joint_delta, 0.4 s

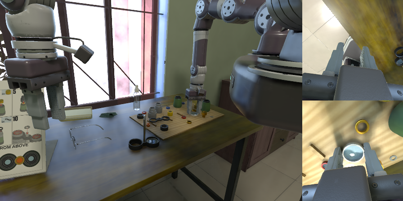R joints 37 74 -5 115 0 -3 13, 326 -389 28, 0 0 -100, -77 -64 0, 44. L joints 14 33 21 91 0 35 0, 466 292 226, 0 0 -100, 25 -97 0, 36. Torso joints 782. Base. Camera 133 481 382, 44 -84 -33, -88 -47 3

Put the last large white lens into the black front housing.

R415425509568526500476490 L500501500499500500500500 B500500500
